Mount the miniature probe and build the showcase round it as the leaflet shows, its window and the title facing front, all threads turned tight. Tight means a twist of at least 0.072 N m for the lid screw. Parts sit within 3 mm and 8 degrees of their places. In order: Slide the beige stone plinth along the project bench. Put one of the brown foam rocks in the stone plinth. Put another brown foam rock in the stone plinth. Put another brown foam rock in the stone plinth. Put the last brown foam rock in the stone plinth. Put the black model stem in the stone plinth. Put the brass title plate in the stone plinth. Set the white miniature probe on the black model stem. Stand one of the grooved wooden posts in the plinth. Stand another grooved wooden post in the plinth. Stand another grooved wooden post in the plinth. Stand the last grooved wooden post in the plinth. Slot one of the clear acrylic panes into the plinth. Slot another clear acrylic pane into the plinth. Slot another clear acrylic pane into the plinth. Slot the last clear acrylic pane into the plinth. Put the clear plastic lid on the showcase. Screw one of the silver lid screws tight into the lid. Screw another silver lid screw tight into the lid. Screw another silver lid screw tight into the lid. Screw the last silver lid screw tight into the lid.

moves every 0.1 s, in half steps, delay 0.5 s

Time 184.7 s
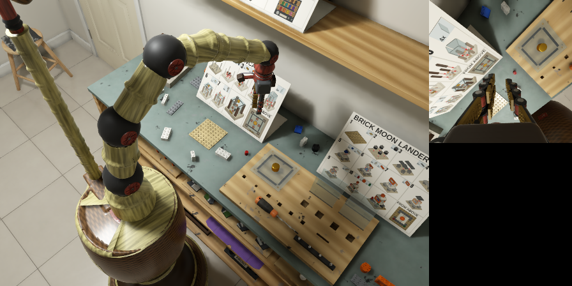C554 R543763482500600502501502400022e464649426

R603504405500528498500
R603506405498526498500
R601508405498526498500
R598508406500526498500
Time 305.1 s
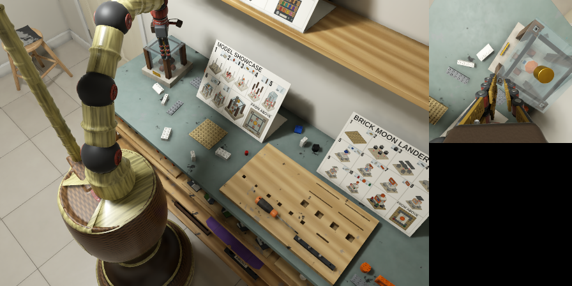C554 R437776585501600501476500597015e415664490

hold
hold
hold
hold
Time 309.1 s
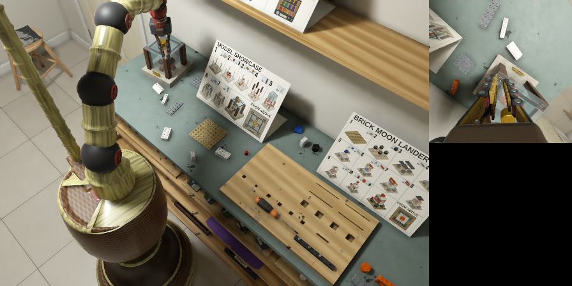C554 R435776587501600501400501497014e415665491

R492494494500402500500
R492494492500378498500
R494494492500376498500
R494494492498376498500
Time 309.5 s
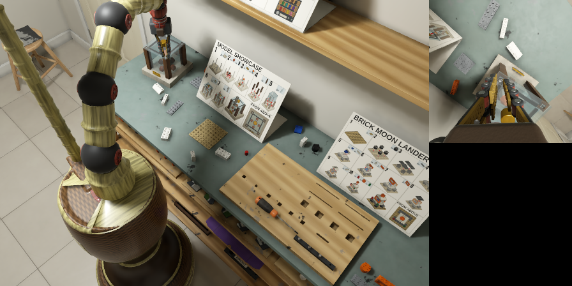C554 R435776587501600501400501497014e415665491

R496496490498376500500
R498496490498376500500
R500496490498376500500
R500494492500376500500
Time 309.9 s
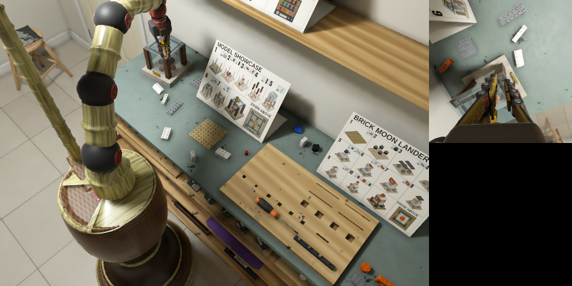C554 R434776586501600501424502436014e414664490

R502496490500376500500
R504496490500376498500
R504496492498376498500
R504496494498374498500
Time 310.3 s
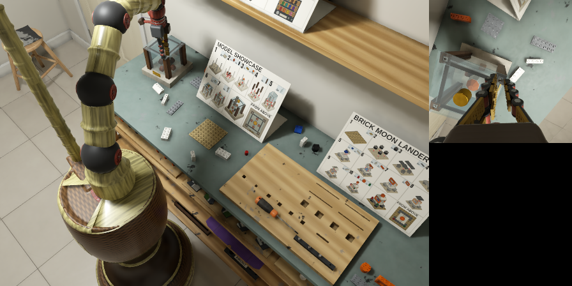C554 R434776585501600501502501400014e414664489

R506498496498374498500
R506498496498376500500
R506496496498376500500
R506496498500376498500
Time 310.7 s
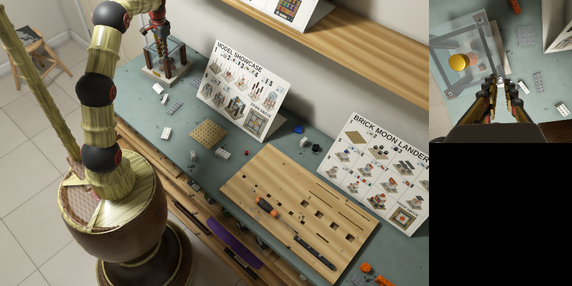C554 R434776584501600501580500439014e414663488

R506494500500376498500
R504494502498376498500
R504496504498376500500
R502496504500376500500
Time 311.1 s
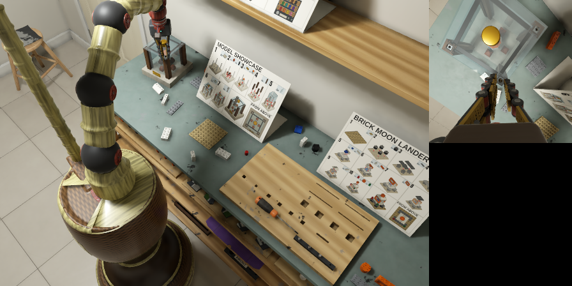C554 R436776583501600500597499525014e415663488

R500496504500376500500
R498498502500376498500
R496500504500376498485
R494502502500376498500
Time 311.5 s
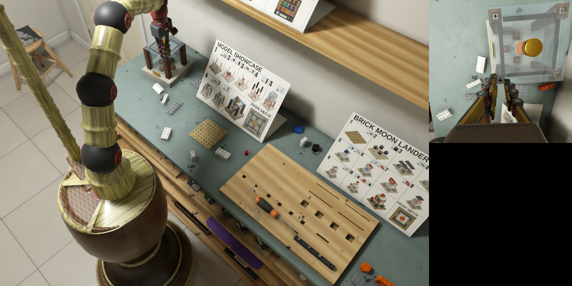C554 R437776584501600500541499591014e415664489

R496502502498384500500
R498502498498424500500
R500502498500470500500
hold
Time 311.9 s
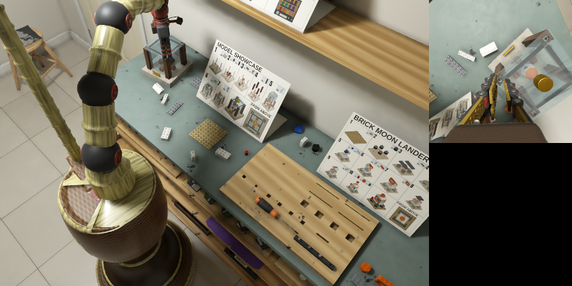C554 R437776586501600501455500589014e415665490

hold
hold
hold
R502500494502550500500
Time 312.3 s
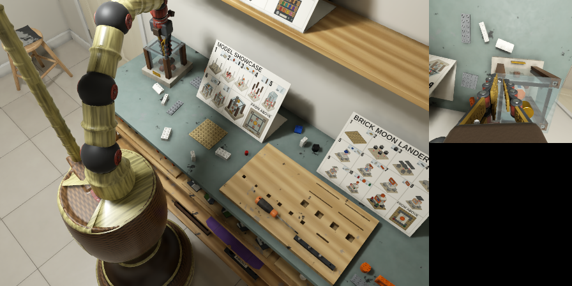C554 R436777586501600500409501542008e415665491

R504500492502600500500
R504500490502626500500
R502502490502628502500
R500502490502626502500
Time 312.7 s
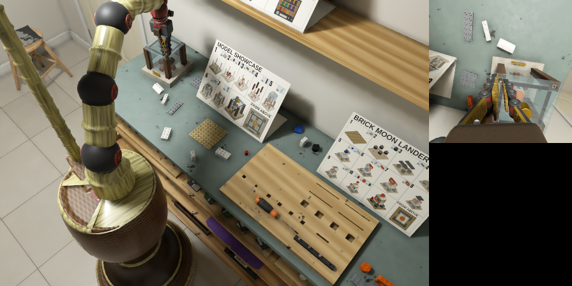C554 R436777586501600501409501541007e415665491

R498502490500626502500
R496502490500626500500
R496502492500626500500
R494502492502628502500
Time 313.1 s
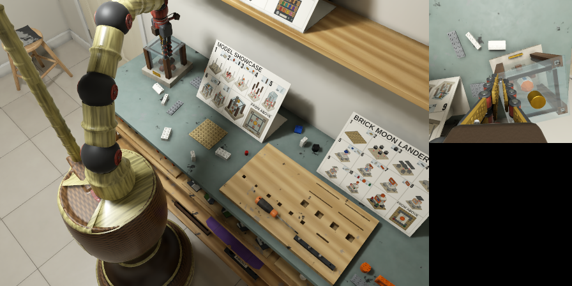C554 R437777586501600501455500589007e415664490

R494502494502628502500
R492502496502626502500
R492502496502626502500
R492502498502626502500
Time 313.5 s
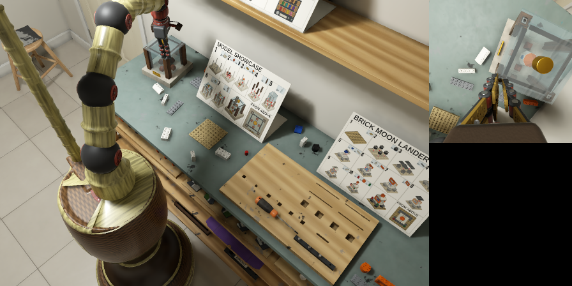C554 R437777584501600501540499591007e415664489

R492502500502626502500
R494502502502626502500
R494502502502628502500
R496502504502628500500
